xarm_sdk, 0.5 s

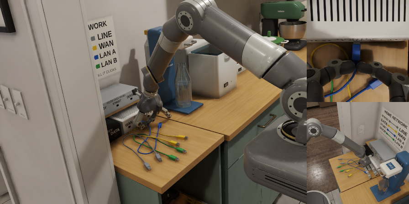R 779 -60 19, 33 -5 -94, 0 -100 5, 1, tips 0 -17 157, 30 119 162, 0 7 159, -30 119 162. Base. Camera -203 773 662, 68 -62 -38, -70 -71 -10
arm.set_servo_cartesian([779.3, -60.2, 19.1, 176.9, -19.3, 1.0])
arm.set_gripper_position(5)
arm.move_thumb(0.0, -17.2, 157.2)
arm.move_index(30.3, 119.3, 161.5)
arm.move_middle(0.0, 7.0, 158.5)
arm.move_ring(-30.3, 119.3, 161.5)
base.move(0.0, 0.0, 0.0)

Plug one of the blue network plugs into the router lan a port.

arm.set_servo_cartesian([784.6, -59.9, 20.6, 176.9, -19.3, 1.0])
arm.set_gripper_position(2)
arm.move_thumb(0.0, -12.5, 155.7)
arm.move_index(30.3, 104.1, 171.8)
arm.move_middle(0.0, 0.5, 155.9)
arm.move_ring(-30.3, 104.1, 171.8)
base.move(0.1, 0.0, 0.0)
